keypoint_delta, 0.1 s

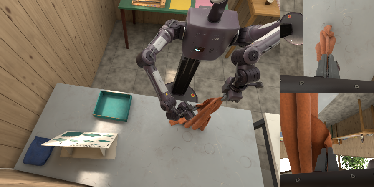R 344 946 399, 83 40 38, -41 0 91, 3. L 417 730 356, 0 100 0, -17 0 -99, 2. Base. Camera 1231, -2 88 47, 100 3 0

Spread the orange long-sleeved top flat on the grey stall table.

R484471510496516487502516479 L502499500500501505499501496 B500500500
